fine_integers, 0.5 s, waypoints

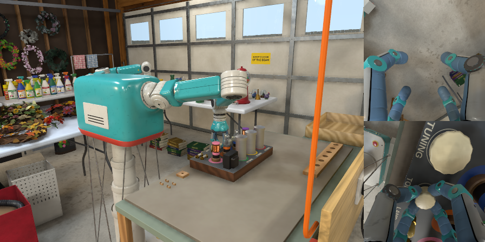R 284 -406 74, 0 0 -100, -41 -91 0, 18, tips 0 -14 122, 16 0 121, 0 17 122, -16 0 122. L 523 341 207, 14 14 -98, -11 99 13, 63, tips 0 38 123, 38 0 123, 0 -38 123, -39 0 123. Base. Camera -770 -1067 546, 73 63 -27, 64 -77 -4
28359,-40598,7417,30665,-6601,-17,1764,0,-1400,12172,1577,0,12149,0,1704,12237,-1567,0,12175,52328,34093,20748,-1444,29849,2029,6347,0,3849,12298,3834,0,12306,0,-3838,12290,-3858,0,12287,0,0,0

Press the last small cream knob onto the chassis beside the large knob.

28446,-40597,8076,30709,-6598,138,298,0,1186,10191,-1817,0,9209,0,-1992,9095,1925,0,9129,52300,34137,20805,-1448,29845,2020,6379,0,3809,12275,3780,0,12265,0,-3900,12290,-3831,0,12296,0,0,-2
